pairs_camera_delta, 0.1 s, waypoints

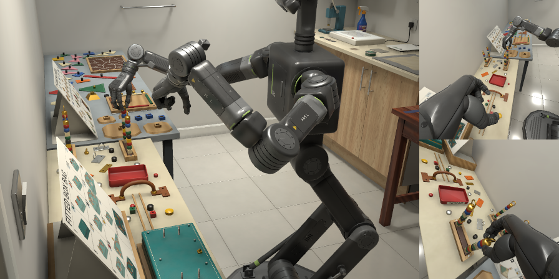R -352 -135 1881, -1 92 40, -57 33 -75, 15, tips 15 32 124, 24 60 126, 6 63 125, -10 40 64, -21 39 57. L -92 -89 1312, 22 71 67, 84 20 -50, 29, tips 15 -16 124, 15 -78 125, 6 -44 74, -10 -41 66, -22 -39 59. Base. Camera 826, 1 -91 -41

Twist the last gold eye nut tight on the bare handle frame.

R: position x=+1 y=+0 z=+0 rotation rx=-0.2 ry=+33.7 rz=+14.7 grip=-14 thumb thumb_x=+1 thumb_y=+8 thumb_z=-2 index index_x=-1 index_y=-3 index_z=-1 middle middle_x=+0 middle_y=-2 middle_z=-1 ring ring_x=+0 ring_y=+0 ring_z=-3 little little_x=+0 little_y=+1 little_z=-3 | L: position x=+1 y=+0 z=+0 rotation rx=-0.2 ry=+0.8 rz=+0.0 grip=+1 thumb thumb_x=+0 thumb_y=+0 thumb_z=+0 index index_x=+0 index_y=+0 index_z=+0 middle middle_x=+0 middle_y=+0 middle_z=+0 ring ring_x=+0 ring_y=+0 ring_z=+0 little little_x=+0 little_y=+0 little_z=+0 | base forward=+0 left=+0 turn_left=+0.0
